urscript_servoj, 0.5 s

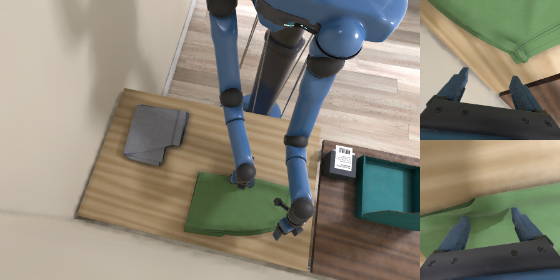R joints -46 42 50 0 -92 22, 489 212 40, 1 0 -100, -41 91 0, 80. L joints 29 23 96 1 -99 35, 560 477 121, 31 14 -94, -86 46 -21, 80. Torso joints 645. Base. Camera 736 248 1280, -25 -21 -94, -61 79 -2
servoj([-0.8092, 0.7385, 0.8794, -0.0033, -1.6106, 0.3839]) # right
rq_move(38) # right
servoj([0.5076, 0.3976, 1.6804, 0.0240, -1.7308, 0.6127]) # left
rq_move(38) # left
set_torso([0.645])
set_base([0.000, 0.000, 0.0000])

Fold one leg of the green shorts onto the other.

servoj([-0.8100, 0.7566, 0.7743, -0.0019, -1.5270, 0.3918]) # right
set_base([0.000, 0.000, -0.0004])
